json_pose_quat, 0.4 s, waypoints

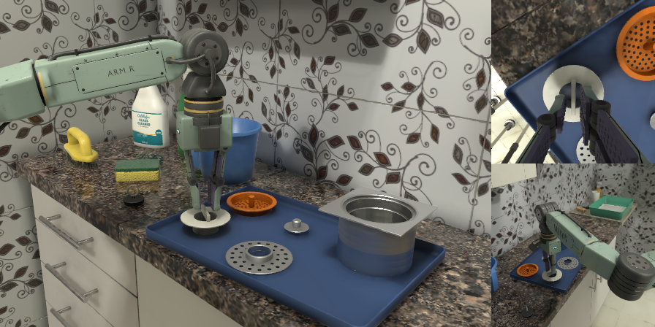R 686 238 885, 0 0 -100, 93 -38 0, 17. Base. Camera 235 -420 1211, 60 73 -31, 78 -63 1
{"arm": {"position": [0.686, 0.238, 0.885], "rotation": [0.001, 0.830, 0.558, 0.000], "gripper": 0.017}, "base": [0.000, 0.000, 0.000]}

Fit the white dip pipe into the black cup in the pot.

{"arm": {"position": [0.686, 0.238, 0.871]}}
